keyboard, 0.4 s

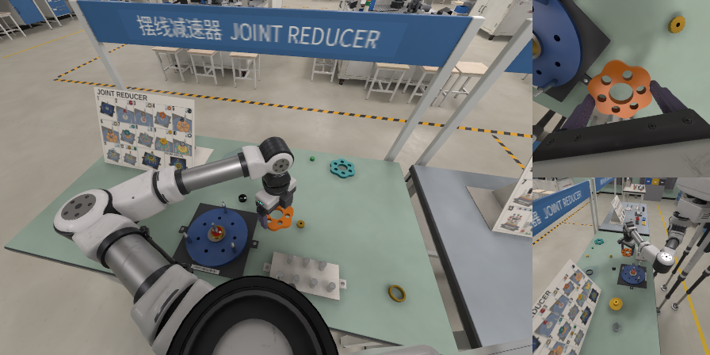R 31 527 322, 5 100 -4, 70 -1 71, 95. Base. Head -9 49. Camera 1421, 0 75 66, 100 0 0

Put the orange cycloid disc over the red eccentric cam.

> a92 r17 s16 k1 q1 l1 x10
